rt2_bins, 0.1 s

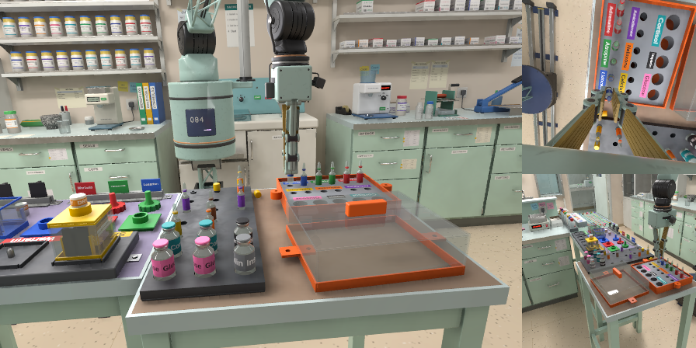R 766 280 87, 0 0 -100, 100 -1 0, 15. Base. Camera 1572 137 306, -96 8 -29, 9 100 -3

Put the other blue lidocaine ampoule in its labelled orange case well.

0 128 128 125 128 128 128 239 128 128 128
